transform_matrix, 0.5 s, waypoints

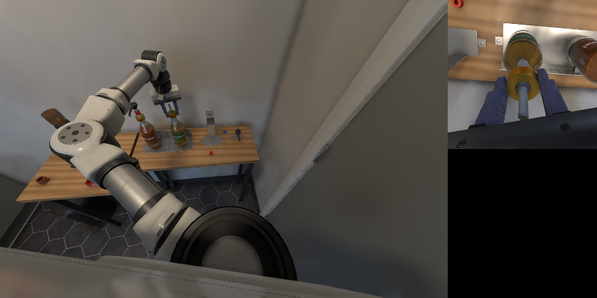R 770 313 231, 0 0 -100, -50 87 0, 37. Base. Camera 244 8 677, 61 7 -79, 12 -99 0
matrix: -0.866 -0.500 0.000 0.770 -0.500 0.866 0.000 0.313 0.000 0.000 -1.000 0.231; gripper: 0.037
base: 0.000 0.000 0.000

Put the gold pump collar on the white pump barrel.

matrix: -0.874 0.486 -0.001 0.771 0.486 0.874 -0.001 0.316 0.001 -0.001 -1.000 0.230; gripper: 0.028
